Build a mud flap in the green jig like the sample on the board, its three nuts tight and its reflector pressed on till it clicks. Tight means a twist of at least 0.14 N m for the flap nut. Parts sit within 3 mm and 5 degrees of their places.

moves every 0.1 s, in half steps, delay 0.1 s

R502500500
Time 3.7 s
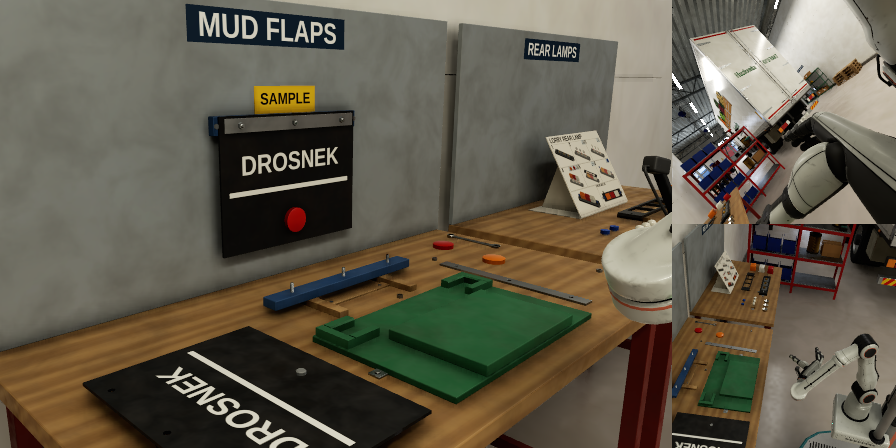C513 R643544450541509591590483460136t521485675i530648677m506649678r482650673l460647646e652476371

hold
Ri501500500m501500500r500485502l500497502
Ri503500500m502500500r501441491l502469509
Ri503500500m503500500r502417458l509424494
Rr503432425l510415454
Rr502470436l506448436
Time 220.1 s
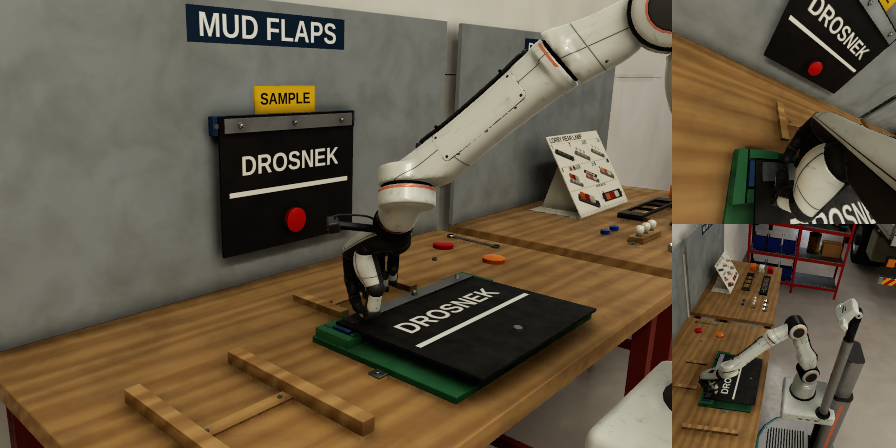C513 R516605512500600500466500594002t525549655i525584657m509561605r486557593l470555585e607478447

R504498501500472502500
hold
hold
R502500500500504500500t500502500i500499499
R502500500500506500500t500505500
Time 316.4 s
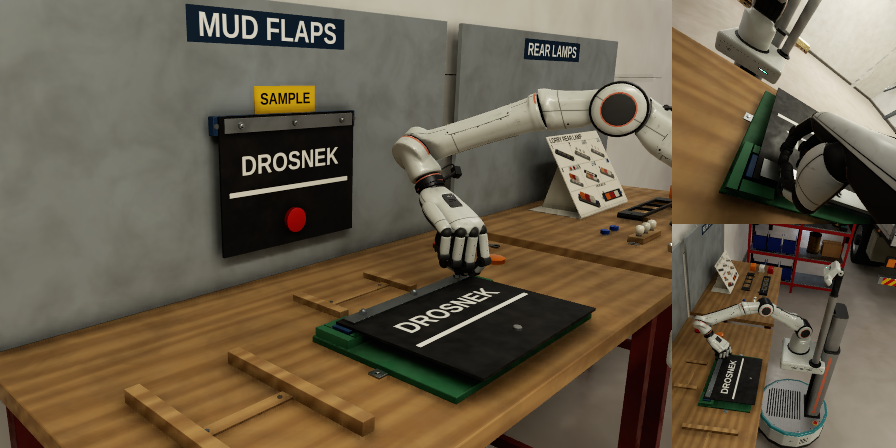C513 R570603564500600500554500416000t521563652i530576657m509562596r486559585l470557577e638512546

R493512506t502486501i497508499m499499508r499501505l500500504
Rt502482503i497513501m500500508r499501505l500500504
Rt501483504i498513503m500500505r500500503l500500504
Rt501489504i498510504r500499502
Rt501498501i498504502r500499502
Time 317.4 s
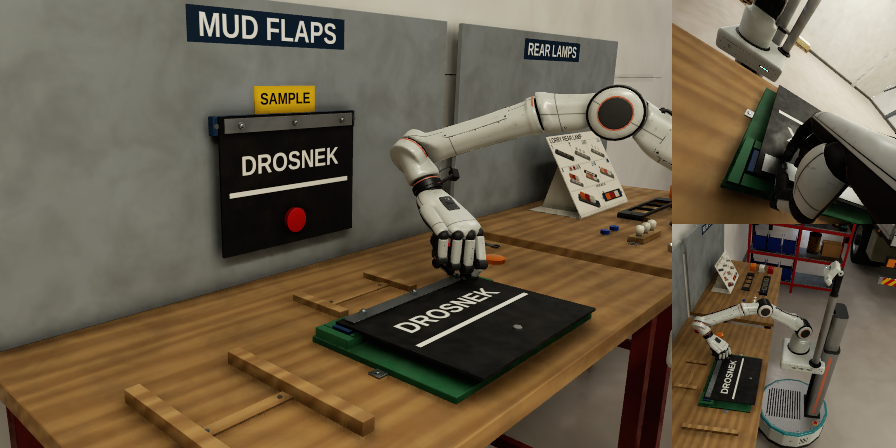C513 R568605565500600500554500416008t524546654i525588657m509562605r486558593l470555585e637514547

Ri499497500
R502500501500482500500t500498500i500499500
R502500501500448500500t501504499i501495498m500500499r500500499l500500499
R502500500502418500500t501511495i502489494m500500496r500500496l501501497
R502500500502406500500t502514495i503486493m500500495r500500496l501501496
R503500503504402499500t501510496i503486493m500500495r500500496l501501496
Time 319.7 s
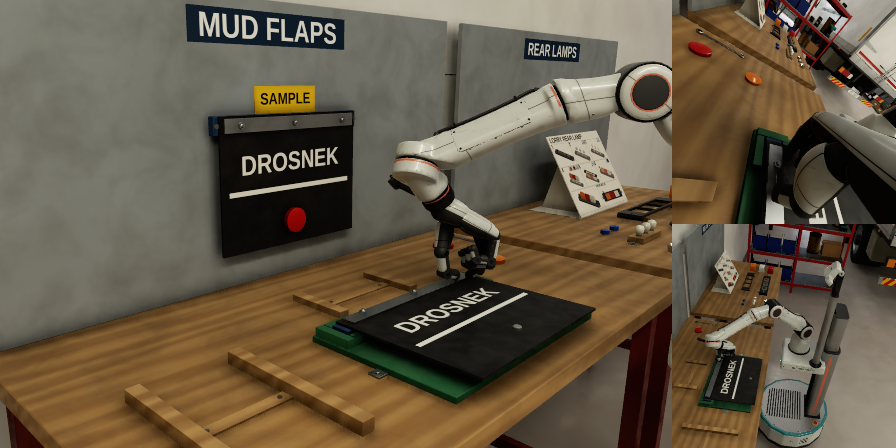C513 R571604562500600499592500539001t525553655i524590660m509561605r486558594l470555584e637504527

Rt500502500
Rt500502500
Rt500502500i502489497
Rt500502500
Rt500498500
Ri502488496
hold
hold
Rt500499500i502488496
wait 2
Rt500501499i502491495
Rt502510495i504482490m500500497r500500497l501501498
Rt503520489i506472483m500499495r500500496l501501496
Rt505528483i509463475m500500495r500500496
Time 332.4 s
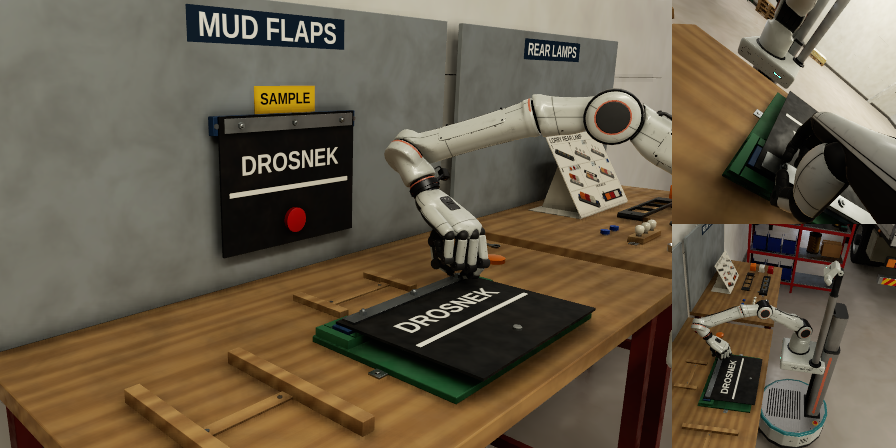C513 R568605565499600500573500431003t525550654i525586656m509562605r486557593l470556584e634516544

R504498499501404498500t499496502i499501502m500500502r500500502l500499502
R504498499503402497500t499495502i499502502m500500503
R504498501504402499500t500494502m500500503l500500503
R504498501504404499500t500497501m500501502l500500501
R504500501503422497500t501500500i499501501
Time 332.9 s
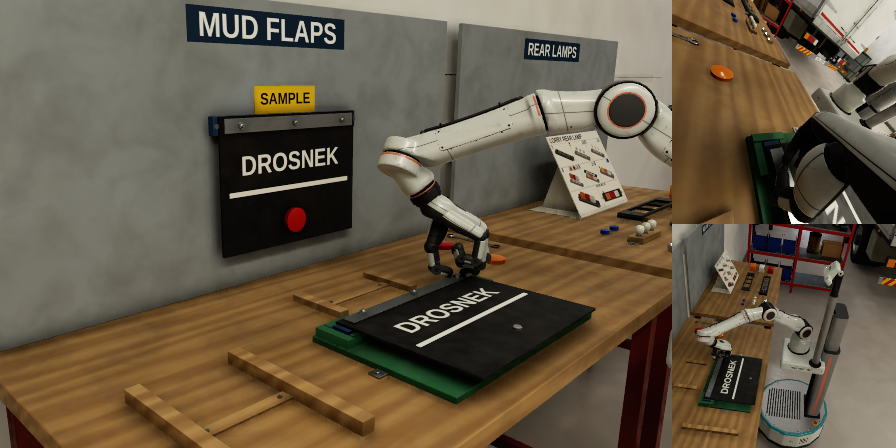C513 R569605565498600499599502512003t524548655i525584656m509561604r486557593l470555584e634510532

R502500500504460499500
R502500500502488500500t500501499
hold
hold
Rt500504500i501495500
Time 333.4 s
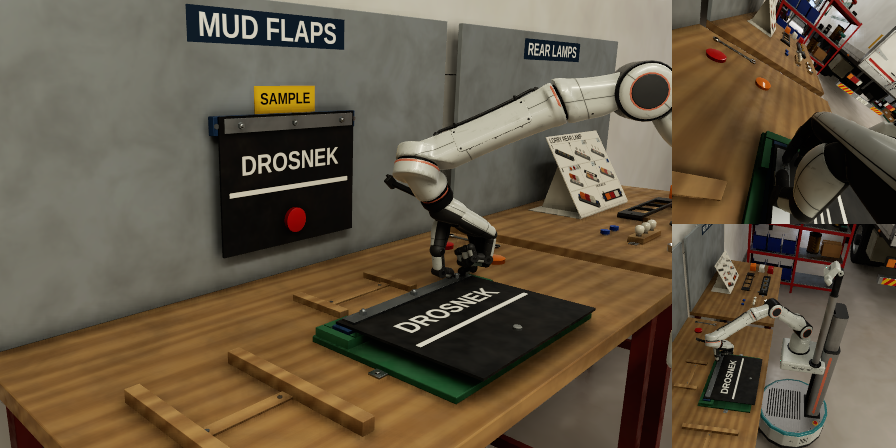C513 R569605565499600500589501546004t525549654i525585657m509562605r486557593l469555585e638504527

hold
Rt500504500i501495500
Rt500499500i500499500
Rt501509496i501490495m500500498r500500498l501500498
Rt503520489i504480488m500499495r500500496l501501496
Rt504529483i506472481r500500496
Rm500500495r500500496l501501496
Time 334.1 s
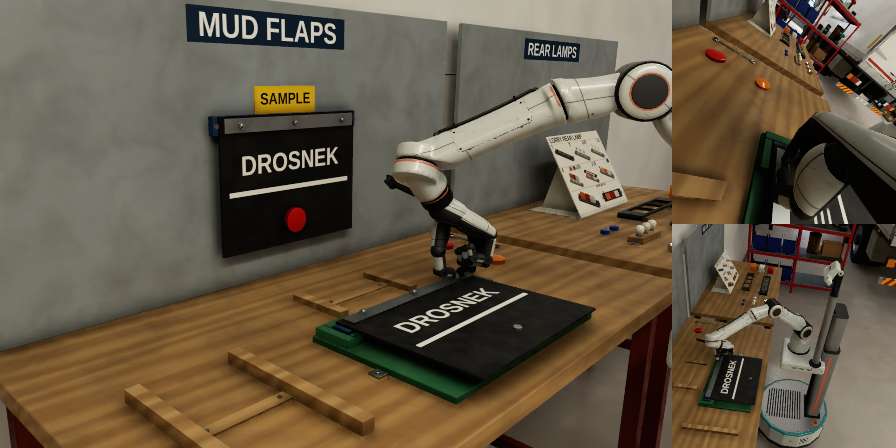C513 R569605565500600500589500546000t525552654i526581656m509562603r486557591l470556583e638504527

Rt504530483i506471481m500500495r500500496l501501497
Ri506471480r499500496l501501497
Rt504529482m500500496r499501496l500501497
Rm500500496r500501496l500500497
Rm500500496r500501496l500501497
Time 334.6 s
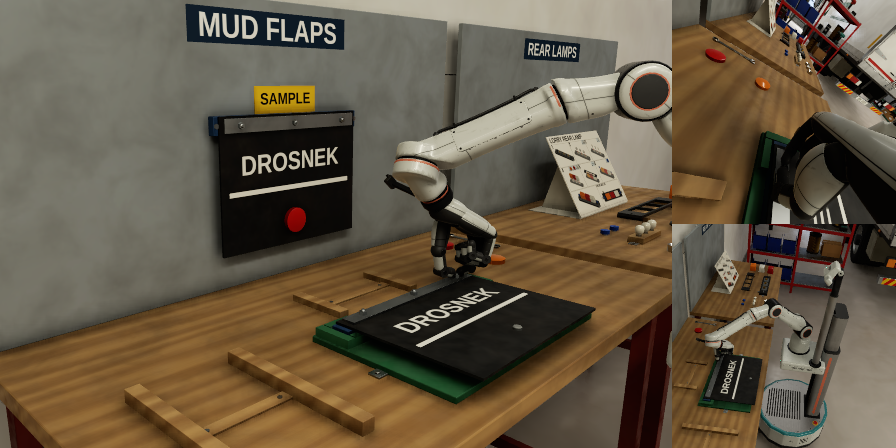C513 R569605565500600500589500546000t525553654i526581657m509561596r486557585l470558577e638504527

Rm500501496r500501497l500501497
hold
R502500501500502500500m500502498r499502498l500501498
hold
hold
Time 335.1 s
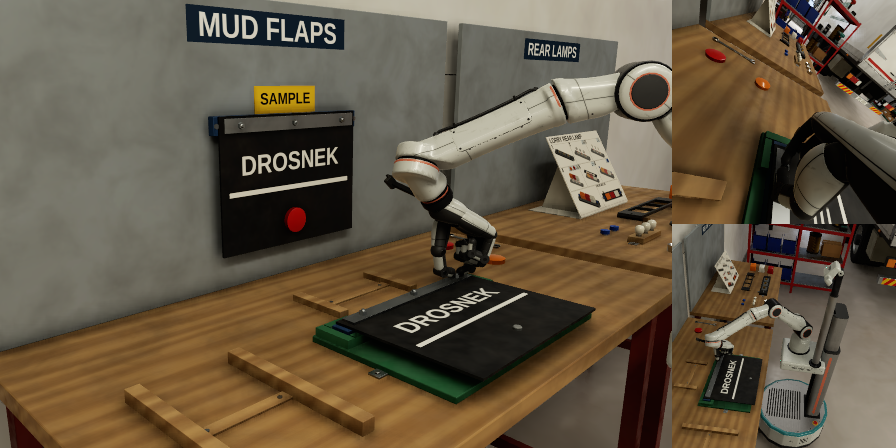C513 R569605565500600500589500546000t525553654i526581657m509563590r486559581l469559573e638504527

R502500500500502500500m500501499r500502499
hold
R502500501500504500500
hold
R502500501500504502500
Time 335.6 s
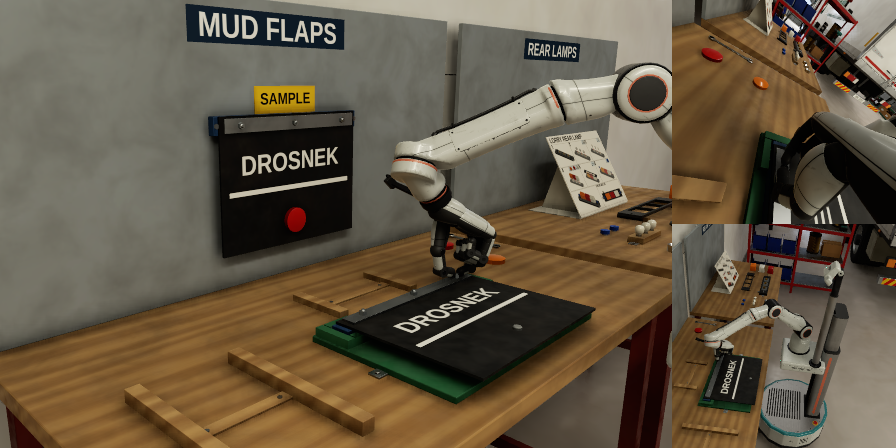C513 R569605565500600500590500543000t525553654i526581657m509564589r486561579l469560572e637505527

R502500501500506502500
R502500501500506500500
R502500501498508500500
R502500500498508500500
R502500500500510500500
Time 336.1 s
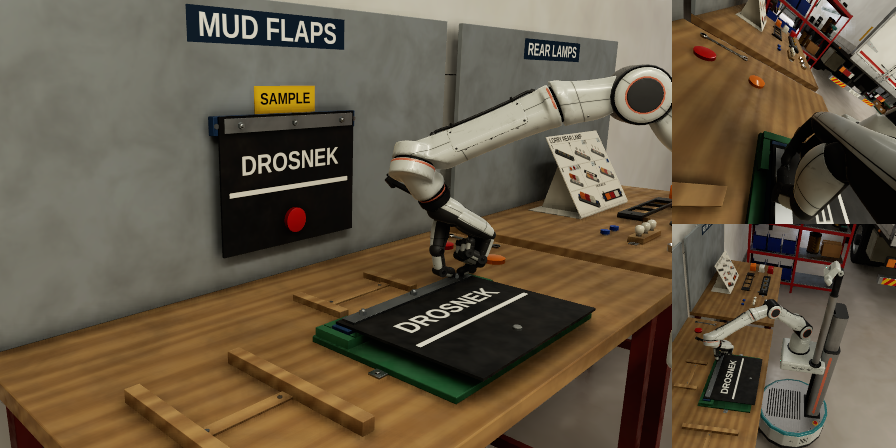C513 R569605565499600500592501538000t525553654i526581657m509564589r486561579l469560572e637505528

R502500500500512500500
R502500500500512500500
R502500501500514500500
R502500501500514500500
R502500500498514500500
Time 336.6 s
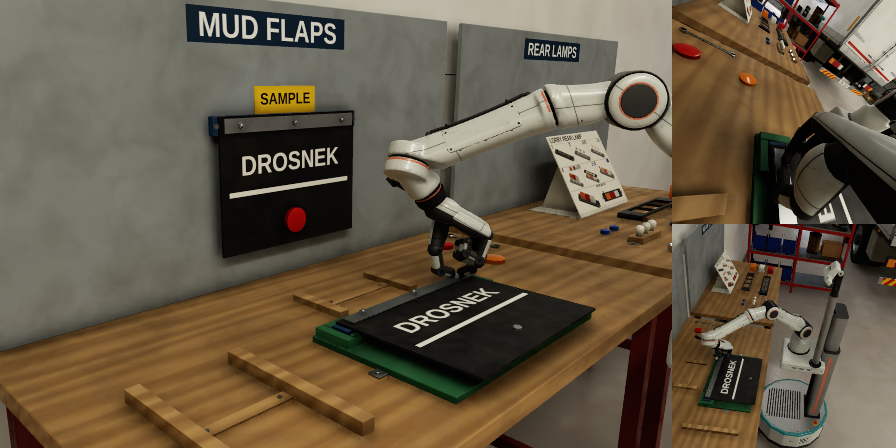C513 R569605565500600500596500528000t525553654i526581657m509564589r486561579l469560572e635508529

R502500500498514500500
R502500500500514502500
R504500499500514502500
R502500500500514500500
R502500500498514500500
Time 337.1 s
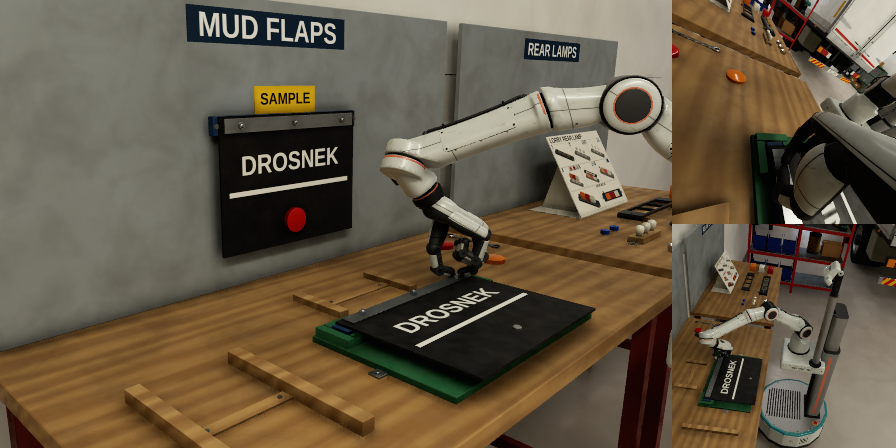C513 R569605565499600500599501515000t525553654i526581657m509564589r486561579l469560572e634510531

R502500500498514500500
R502500500500514500500
R502500500500514500500
R502500500500514500500
R502500500498514500500
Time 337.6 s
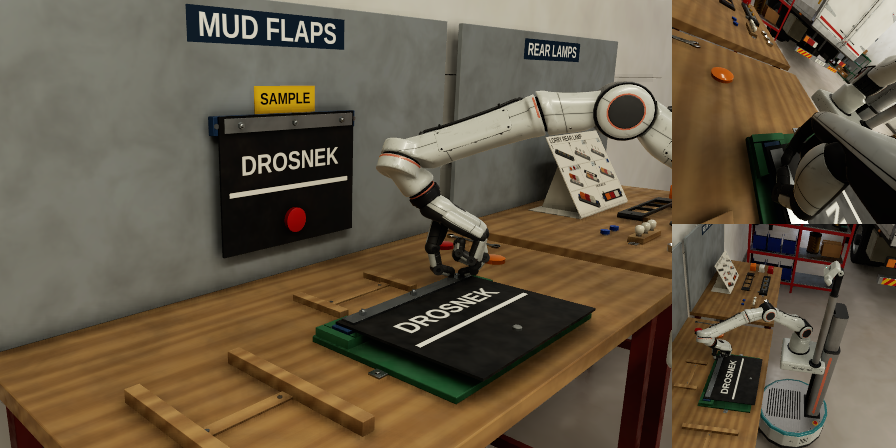C513 R569605565500600500600500502000t525553654i526581657m509564589r486561579l469560572e633513533

R502500500500514502500
R502500500500514502500
R502500500500512500500
R502500500498510500500
hold
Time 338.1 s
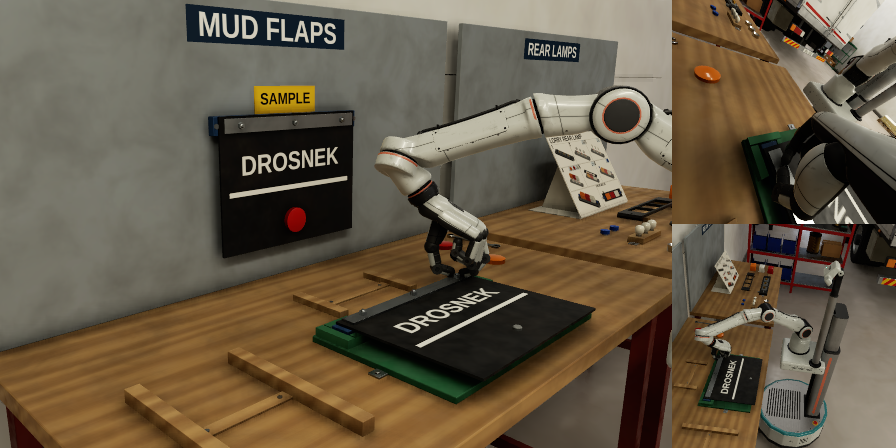C513 R569605565500600500600500490000t525553654i526581657m509564589r486561579l469560572e632514535

hold
R502500500500518500500
R502500500500534500500
R502500500500540500500
R500500500499540502500
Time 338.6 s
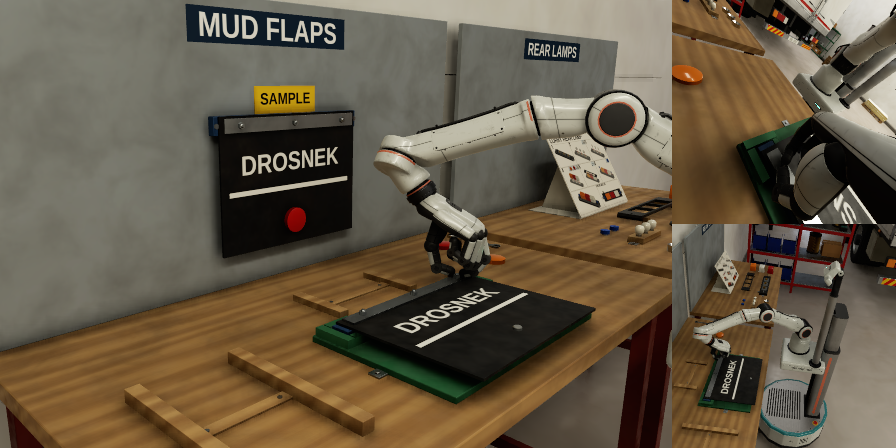C513 R569605565500600500596500473000t525553654i526581657m509564589r486561579l469560572e631516537

R500500500499540502500
R500500500498538500500
R500500500498524500500
hold
hold
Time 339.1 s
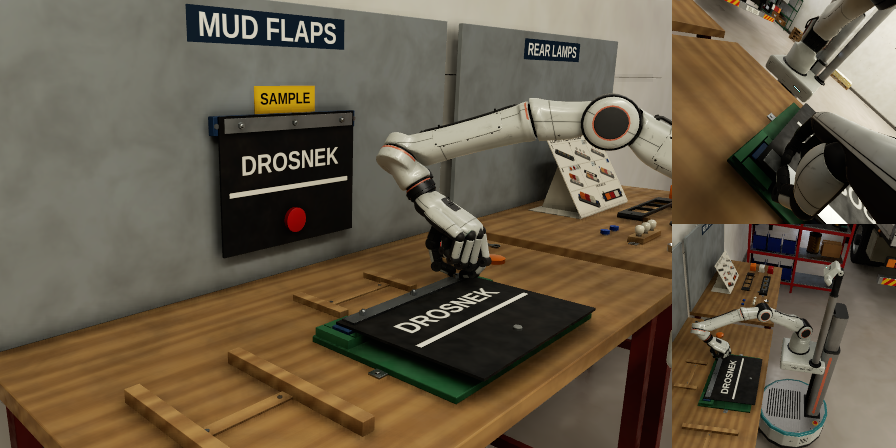C513 R569605565500600500584500446000t525553654i526581657m509564589r486561579l469560572e632518542

R500500498500516502500
R500500498500532502500
R500502500498538500500
R500502500498538500500
R500502500499538502500
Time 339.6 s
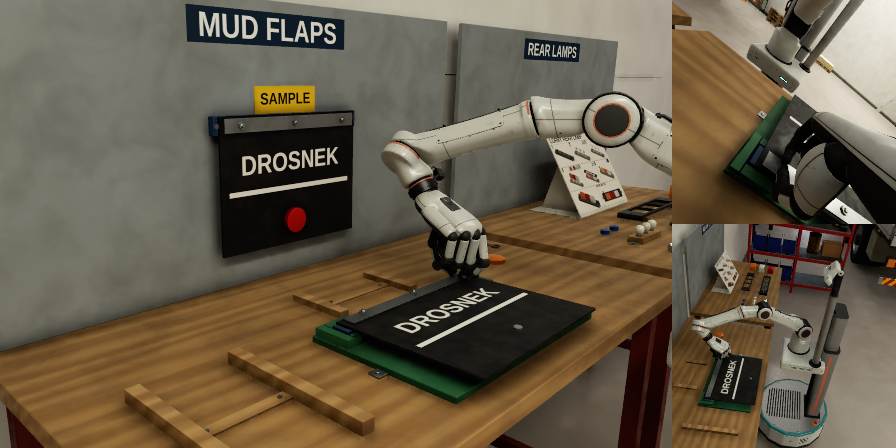C513 R569605565500600500570500429000t525553654i526581657m509564589r486561579l469560572e634517544

R500502500499536502500
R500502500500522502500
R500502500500508502500
hold
hold
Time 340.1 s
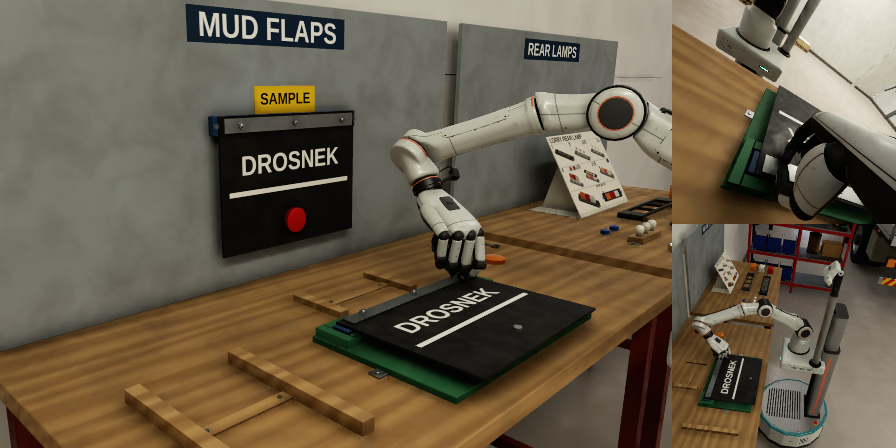C513 R569605565500600500554500416000t525553654i526581657m509564589r486561579l469560572e637514547

R502498500500500500500
hold
hold
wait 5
Rt503521488i504478486
R500500500t501506497i501493497
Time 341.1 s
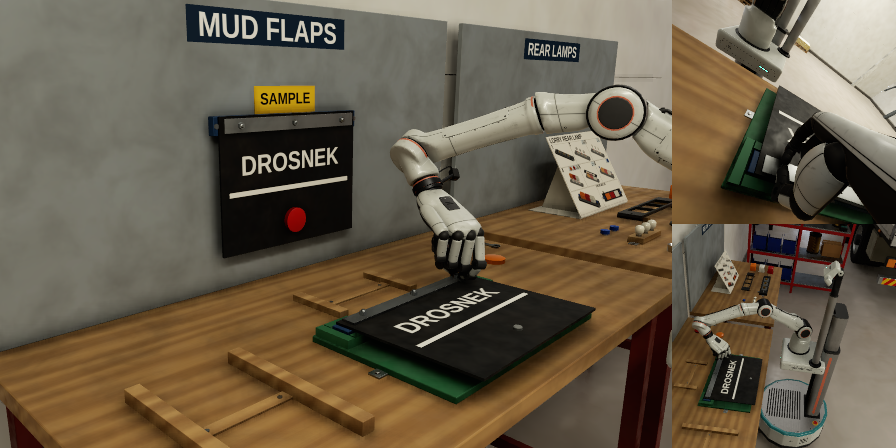C513 R569605565500600500554500416000t525553654i526581657m509564589r486561579l469560572e637514547

Rt500499500i500501500
R500502500499500502500t500498500
Rt500497500i500502500
Rt500497500i500503501
Rt500496500i499505501r501500500l499500500
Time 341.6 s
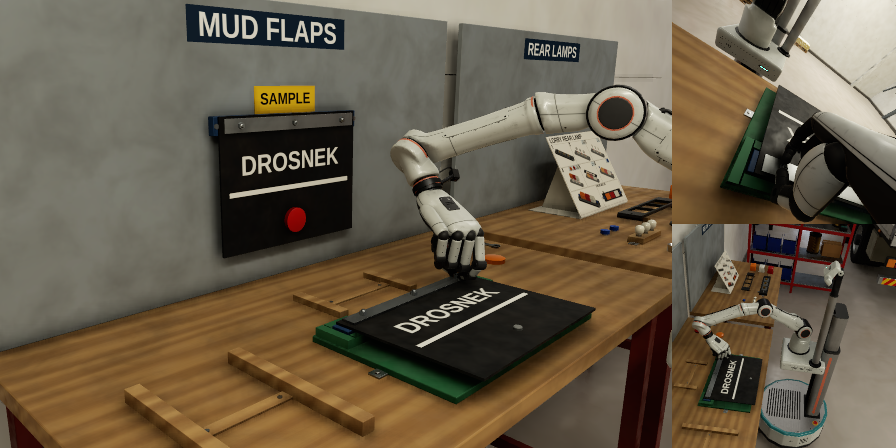C513 R568605565499600500554500416002t526550654i527582656m509564589r486561579l469560572e637514547

Ri499505501
Rt500499500i499505501
Ri499505502r499500500l501500500
hold
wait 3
R504500499502462500500t499501500i499500501m499497517r500496515l502496513
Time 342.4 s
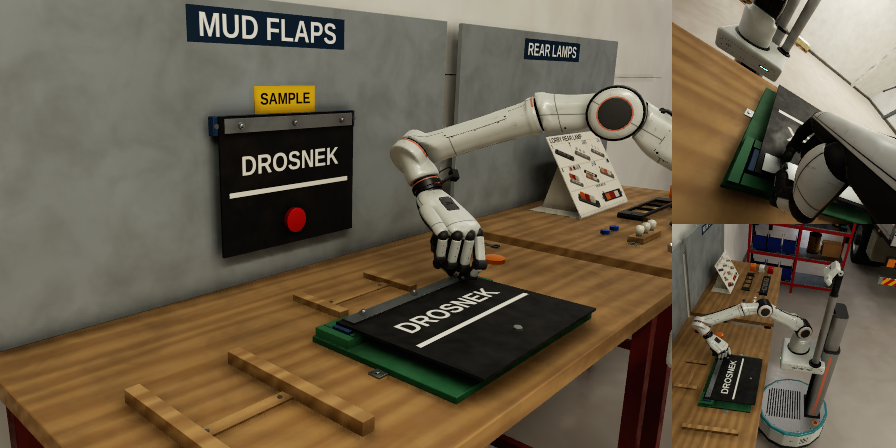C513 R568605565499600500554500416006t525548654i526587656m509564589r486561579l468560572e637514547

R504498499502424500500t499504499i499498500m499497515r500496514l502496512
R501500498502408500500t500508497i501492497m500499508r500499507l501498506
R504500501502404500500t501512495i502488495m500500496r500500496l501501496
R504498501503402497500t500497501i500500501m500501503r500500502l500500502
R504498501503400497500t499495502m500500503r500500503l500500503
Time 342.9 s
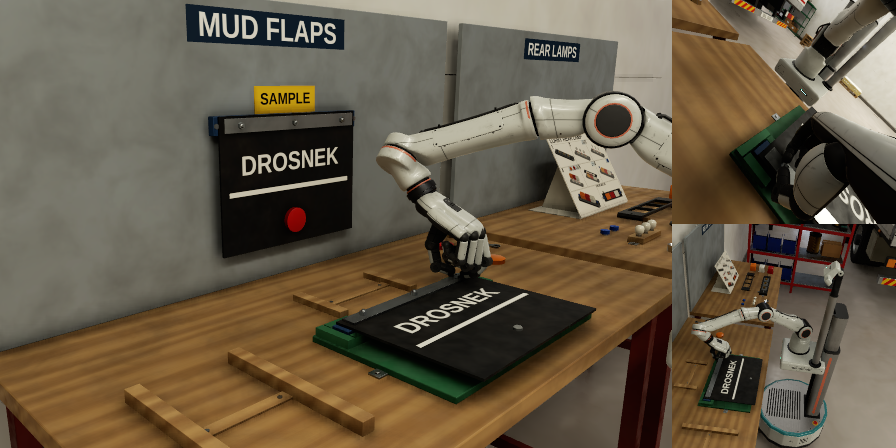C513 R568605565498600499593501463000t525553653i526584655m509561601r486558590l470556581e632516539

R505498503504402499500t499494502r500500503l500500503
R505498503504400499500t500497501m500501502r500500501l500500501
R504498501504402499500t500500501i499501501
R504498501504402499500t500501500i499502502
R504500501504402499500
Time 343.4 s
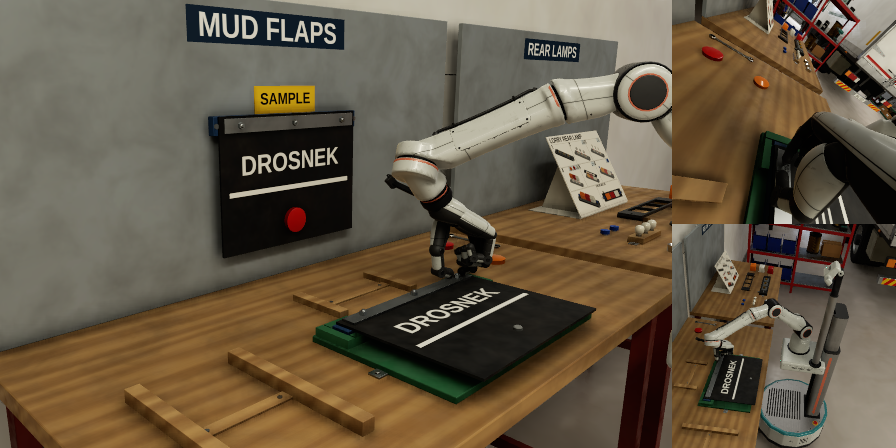C513 R569605565499600499585501552004t524548655i525584656m509562605r486557593l469556584e639502526

R502500501502400500500
R502500500502400501500
R504502501502400501500
R504502501502400501500
R504502501500400502500i500500501
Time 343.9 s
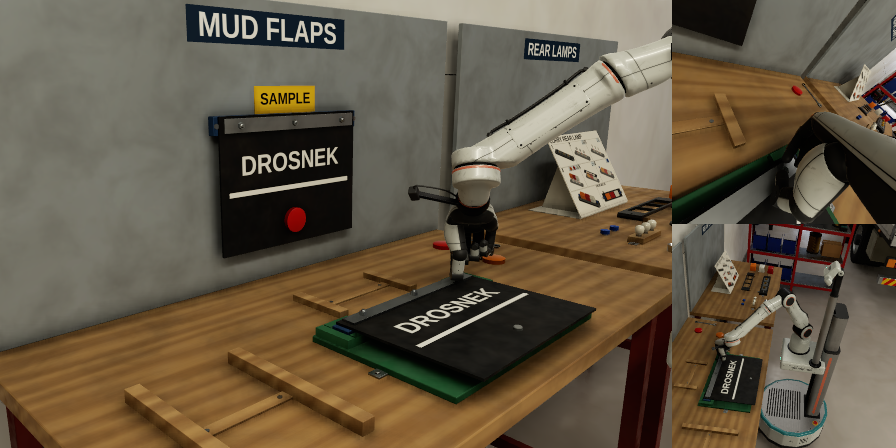C513 R569605566500600500510500599004t524548655i525586657m509562605r486557593l469556584e658485521

R504502501500404502500
R506502501500408502500
R506502501500436502500t499502499
R504502501501472504500i500499500
hold
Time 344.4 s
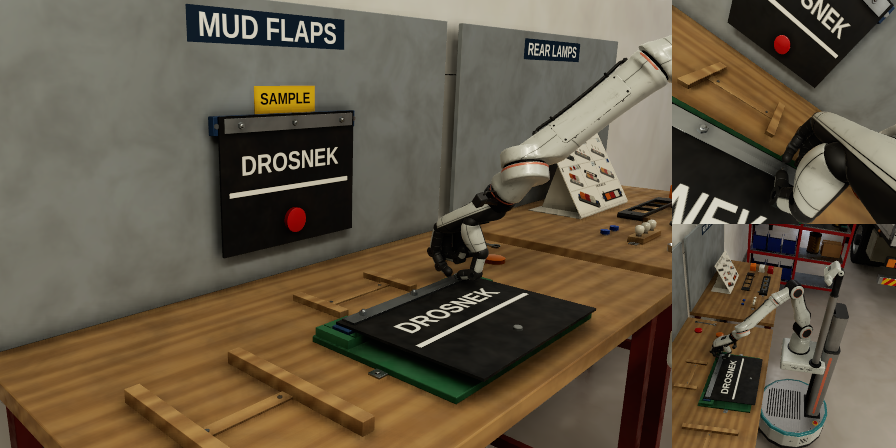C513 R569605566500600500434500575005t525548655i525586658m509562605r486557593l469556584e674478523

Rt499502500
Rt499501500i500496498
Rt501513495i503485492m500500497r500500498l501500498
R505500503500502500500t503524488i505475485m500499495r500500496l501501496
R504500501500506500500t504530483i507469479r500500496
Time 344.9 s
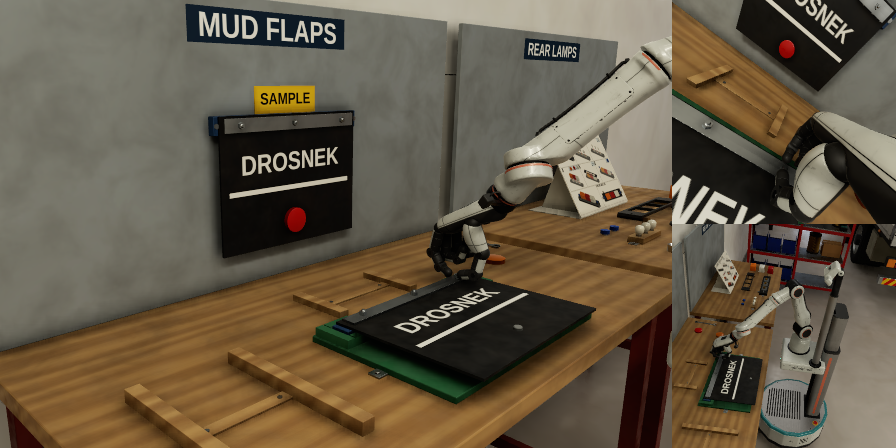C513 R569605566499600500433499574003t525549654i525585658m509562603r486557592l470556583e675478523

R502500501500508500500t503529484m500500495r500500496l501501496
R502500501498510500500m500500495r500500496l501501497
R504500501498510499500m500500496r500501496l501501497
Rt504528485m500500496r500501496l500501497
R505500503500504500500m500500496r499501496l500500497
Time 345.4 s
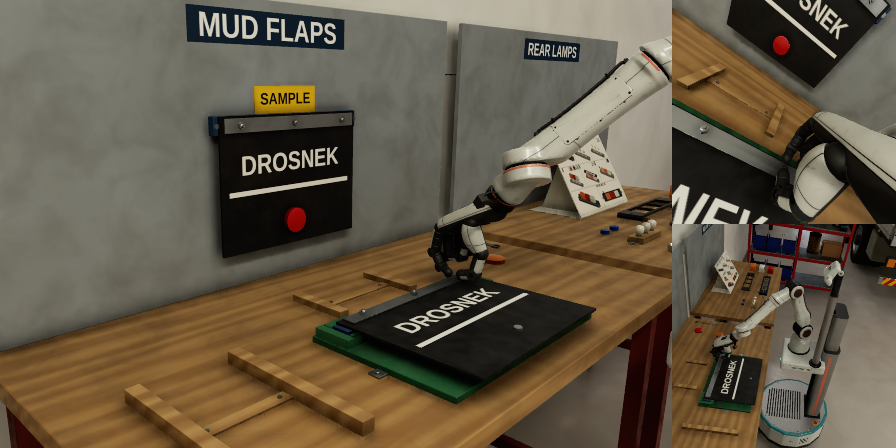C513 R569605566499600500438499578002t525550653i525586658m509562596r486558586l470558577e674478522

Rm500500496r499501496l500501497
Rm500501496r499501497l500501497
R502498501500500500500r500502497
Rm500502498r500502498l500501498
hold
